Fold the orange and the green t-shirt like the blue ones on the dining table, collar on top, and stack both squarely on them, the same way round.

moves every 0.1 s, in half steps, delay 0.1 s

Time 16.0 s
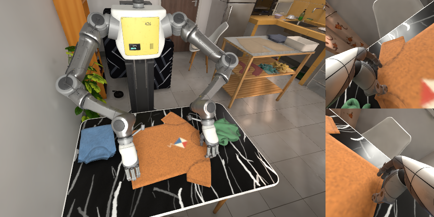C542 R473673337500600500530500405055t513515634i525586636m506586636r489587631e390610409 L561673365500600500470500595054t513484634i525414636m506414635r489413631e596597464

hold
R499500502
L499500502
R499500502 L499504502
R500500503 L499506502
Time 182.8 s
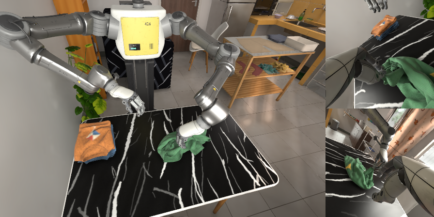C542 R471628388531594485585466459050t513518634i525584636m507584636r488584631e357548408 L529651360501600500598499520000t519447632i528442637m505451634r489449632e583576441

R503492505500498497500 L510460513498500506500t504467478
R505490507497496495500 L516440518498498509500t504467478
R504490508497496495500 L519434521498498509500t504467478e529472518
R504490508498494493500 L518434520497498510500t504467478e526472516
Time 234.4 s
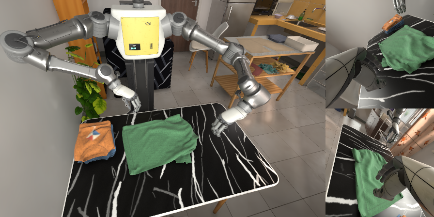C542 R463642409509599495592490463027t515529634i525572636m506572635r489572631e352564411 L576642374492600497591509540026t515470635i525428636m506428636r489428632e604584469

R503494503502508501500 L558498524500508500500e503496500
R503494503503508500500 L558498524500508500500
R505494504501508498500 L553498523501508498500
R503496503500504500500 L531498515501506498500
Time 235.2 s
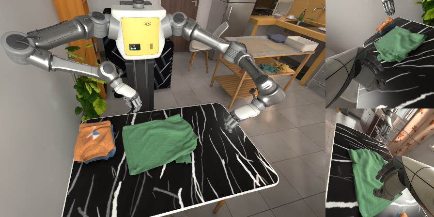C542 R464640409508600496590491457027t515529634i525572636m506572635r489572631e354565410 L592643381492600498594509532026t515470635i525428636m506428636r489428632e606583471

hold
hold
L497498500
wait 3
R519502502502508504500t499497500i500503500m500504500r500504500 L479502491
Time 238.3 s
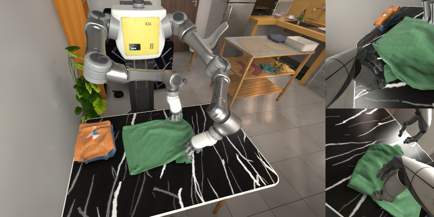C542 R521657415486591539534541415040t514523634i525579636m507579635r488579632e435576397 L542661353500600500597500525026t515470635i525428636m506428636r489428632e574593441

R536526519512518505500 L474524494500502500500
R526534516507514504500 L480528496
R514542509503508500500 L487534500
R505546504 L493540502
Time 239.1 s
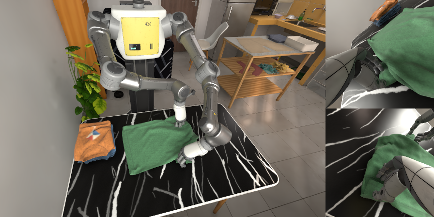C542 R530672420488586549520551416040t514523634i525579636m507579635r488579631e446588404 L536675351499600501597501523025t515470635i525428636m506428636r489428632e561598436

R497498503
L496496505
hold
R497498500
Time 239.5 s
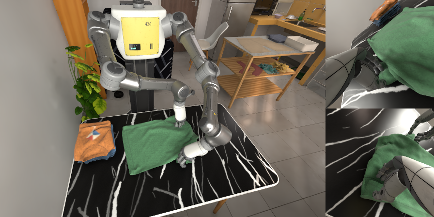C542 R530673420488586549520550416040t514523634i525579636m507579635r488579631e445589404 L537676351500600500597500523025t515470635i525428636m506428636r489428632e562598436

hold
R497498500
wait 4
L497498503
L497500503
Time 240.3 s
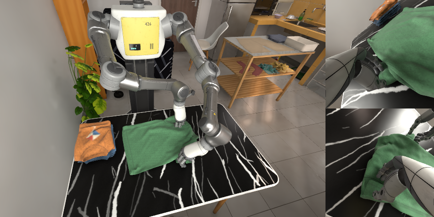C542 R530673420488586549520550416040t514523634i525579636m507579635r488579631e445589404 L537676351500600500597500523025t515470635i525428636m506428636r489428632e562598436

L496500505
hold
L498500506
L499500504
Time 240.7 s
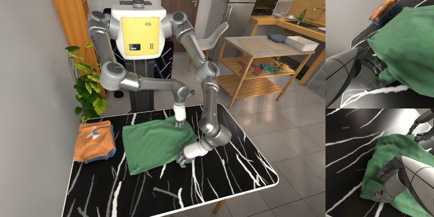C542 R530673420488586549520550416040t514523634i525579636m507579635r488579631e445589404 L537676351500600500597500523025t515470635i525428636m506428636r489428632e561598436

L497502503
hold
hold
hold
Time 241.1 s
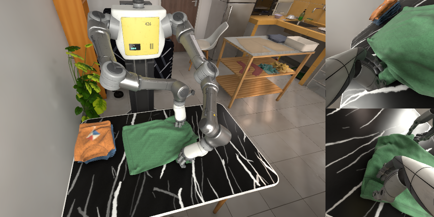C542 R530673420488586549520550416040t514523634i525579636m507579635r488579631e445589404 L537677351500600500597500523025t515470635i525429636m506428636r489428632e560598436

Lt500501499
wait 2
Li500499500
Lt500498501i500504500m500504500r500505500
L498500506t500497501i500505500m500506500r500506500
L498502506t501496500i500505500m500506499r500506500
Lt501494500i500505500m500506500r500506500
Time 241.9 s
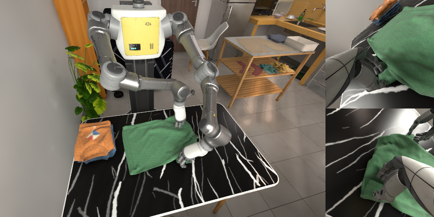C542 R530673420488586549520550416040t514523634i525579636m507579635r488579631e445589404 L537677351499600500597500523022t515470635i525432636m506432636r489432632e560598436

Lt501494500i500505500m500505500r500506500
Lt501495500i500506500m500505500r500506499
Lt501494500i500506500m500506500r500506499
Lt501494500i500506500m500505500r500506500
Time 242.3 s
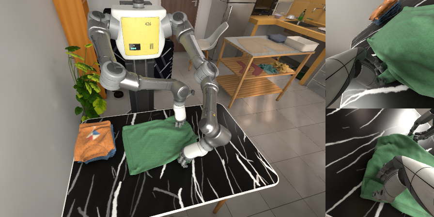C542 R530673420488586549520550416040t514523634i525579636m507579635r488579631e445589404 L537677351500600500597500523010t516464635i525438636m506438636r489439632e560598436

Lt501494500i500507500m500506500
Lt501493500i500507499m500506500r500505500
Lt501497499i499507498m500507499r500504500
Lt503479492i497513495m500508496
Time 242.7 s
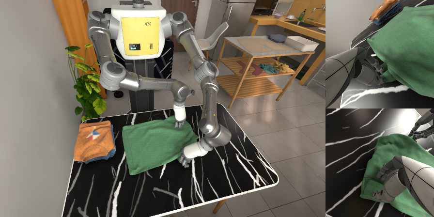C542 R530673420488586549520550416040t514523634i525579636m507579635r488579631e445589404 L536677351500600500597500523002t516461636i526443637m506443637r489446632e560598436

L501502506t505461482i494522490m499513493
Lt507450472i492528485m498516490
Lt507451472
L498502506t507451472
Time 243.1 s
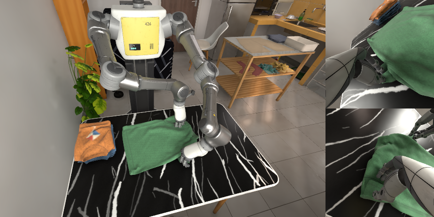C542 R530673420488586549520550416040t514523634i525579636m507579635r488579631e445589404 L537677351500600500597500523000t517460635i526444636m507445637r489448632e560598436

Lt507452472m497516491
Lt507452472
Lt507452472
Lt507452472
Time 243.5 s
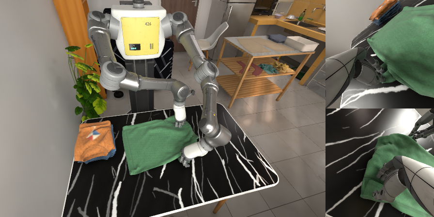C542 R530673420488586549520550416040t514523634i525579636m507579635r488579631e445589404 L537677351500600500597500523000t517459635i526444636m507445637r489448632e560598436

L498504506t507452472
Lt507452472
L498502506t507452472
Lt507452472
Lt507452472
Lt507452472
Lt507452472
Lt507452472
Lt507452472
Lt507452472
Lt507452472
R496498505 Lt507452472
R495498509 Lt507452472
R494500513e500498500 Lt507452472
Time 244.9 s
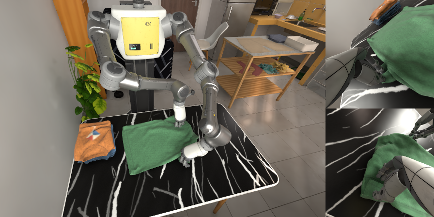C542 R529673420488586549520550416040t514523634i525579636m507579635r488579631e445589404 L537677351500600500597500523000t517459635i526444636m507445637r489448632e560598436

R495500516e500498500 Lt507452472
R496498515 Lt507452472
R494498513 Lt507452472
R493498515 Lt507452472
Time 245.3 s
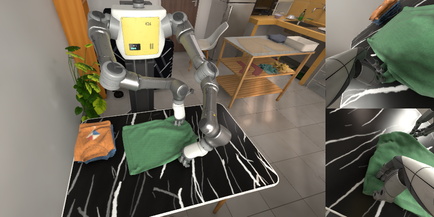C542 R529673423488587549520550416040t514523634i525579636m507579635r488579631e445588404 L537677351500600500597500523000t517459635i526444636m507445637r489448632e560598436

R495498516498500499500 Lt507452472
R496498515 Lt507452472
R496498515 Lt507452472
R495496516 Lt507452472
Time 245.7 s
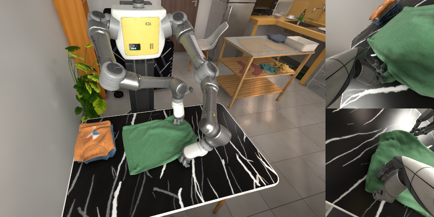C542 R528673426489587548520549415040t514523634i525579636m507579635r488579631e445589404 L537677351500600500597500523000t517459635i526444636m507445637r489448632e560598436

R493496515 Lt507452472
R495498509 Lt507452472
R498498506 Lt507452472
Lt507452472
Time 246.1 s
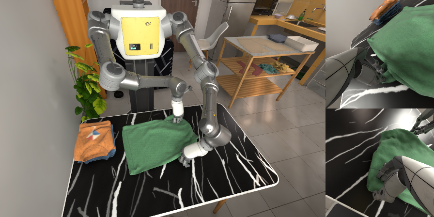C542 R527672429489587548520549415040t514523634i525579636m507579635r488579631e444589404 L537677351500600500597500523000t517459635i526444636m507445637r489448632e560598436

Lt507452472
Lt507452472
Rt501504500i500496500m500497500r500496500 Lt507452472
Rt501505500i500495500m500495500r500495500 Lt507452472
Rt501505500i500495500m500495500r500495500 Lt507452472
Rt501504500i500494500m500495500r500495500 Lt507452472
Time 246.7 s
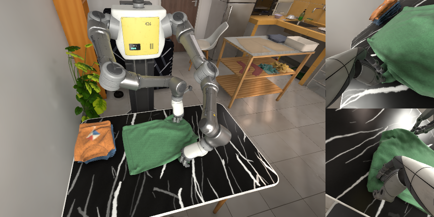C542 R527672429488587548520549415034t515526634i525575636m506576635r489576631e445589404 L537677351500600500597500523000t517459635i526444636m507445637r489448632e560598436

Rt501504500i500494500m500495500r500495500 Lt507452472
Rt501504500i500494500m500495500r500495500 Lt507452472
Rt501504500i500494500m500495500r500495500 Lt507452472
Rt501504500i500494500m500495500r500495500 Lt507452472
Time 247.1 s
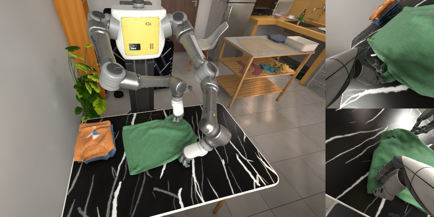C542 R527672429488587548520549415022t515531634i525568636m506569635r489570631e445589404 L537677351500600500597500523000t517459635i526444636m507445637r489448632e560598436

Rt501504500i500494500m500495500r500494500 Lt507452472
Rt501504500i500494500m500495500r500494500 Lt507452472
Rt501504500i500494500m500495500r500494500 Lt507452472
Rt501504500i500493500m500495500r500494500 Lt507452472
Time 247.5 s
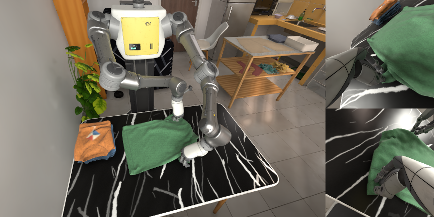C542 R527672429488587548520549415010t516536634i525560636m506563635r489562632e445589404 L537677351500600500597500523000t517459635i526444636m507445637r489448632e560598436

Rt501504500i500493499m500495500r500494500 Lt507452472
Rt501504501i500494499m500495500r500494500 Lt507452472
Rt501504500m500494500r500495500 Lt507452472
R498498499t501506500m500494500 Lt507452472
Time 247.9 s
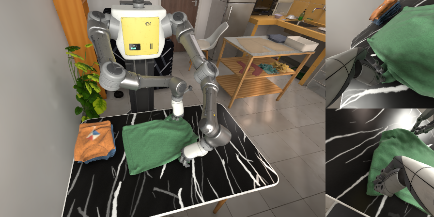C542 R527672429488587548520549415000t517540634i525553635m506557636r489556632e445589404 L537677351500600500597500523000t517459635i526444636m507445637r489448632e560598436

Rt501507500 Lt507452472
Lt507452472
Rt501508497i498497499m500497498 Lt507452472
Rt503522491i496489496m499493496 Lt507452472
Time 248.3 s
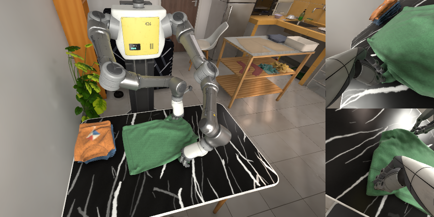C542 R527672428488587548520549415000t517543636i526554636m507553637r489552632e445589404 L537677351500600500597500523000t517459635i526444636m507445637r489448632e560598436

R498496499t505536481i494480490m499489493 Lt507452472
Rt507545472i493473485m498485491 Lt507452472
Rt506544473 Lt507452472
Rt506543473m497487492 Lt507452472
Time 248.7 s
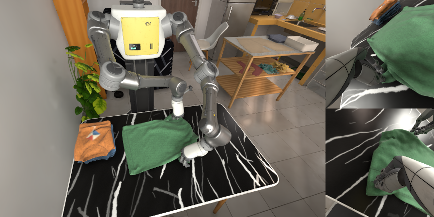C542 R527672428488587548520549415000t518548634i525554636m508551635r489552632e445589404 L537677351500600500597500523000t517459635i526444636m507445637r489448632e560598436

R499498502503500500500t506542474 Lt507452472
Rt506540475 Lt507452472
R498498499500502500500t505538475m500496498 Lt507452472
Rt505538475i491470485 Lt507452472
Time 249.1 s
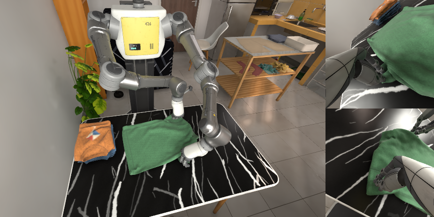C542 R527672428488586549520551416000t519552633i526557637m505541629r489552632e444589403 L537677351500600500597500523000t517459635i526444636m507445637r489448632e560598436

Rt499493501i499498499m501514506r500504500 Lt507452472
Ri499498499 Lt507452472
R498496499t499494501i499499500 Lt507452472
Rt502510495i498491496m500503501 Lt507452472
